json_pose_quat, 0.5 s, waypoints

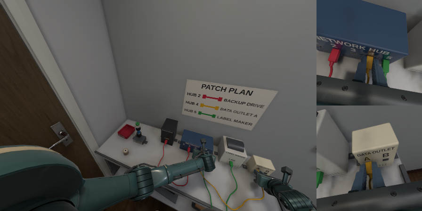R 579 -358 814, 78 2 -62, 3 -100 0, 13. L 577 -61 814, 70 1 -72, 2 -100 0, 14. Base. Camera 112 35 1436, 77 33 -55, 39 -92 0
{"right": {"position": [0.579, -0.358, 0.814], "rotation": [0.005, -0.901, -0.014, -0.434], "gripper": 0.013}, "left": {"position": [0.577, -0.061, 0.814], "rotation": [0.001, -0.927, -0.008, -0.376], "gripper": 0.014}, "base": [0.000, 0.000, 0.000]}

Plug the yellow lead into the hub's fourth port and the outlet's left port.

{"right": {"position": [0.577, -0.358, 0.813], "rotation": [0.003, -0.902, -0.009, -0.431], "gripper": 0.030}, "left": {"position": [0.575, -0.060, 0.814], "rotation": [0.002, -0.927, -0.009, -0.375], "gripper": 0.029}}
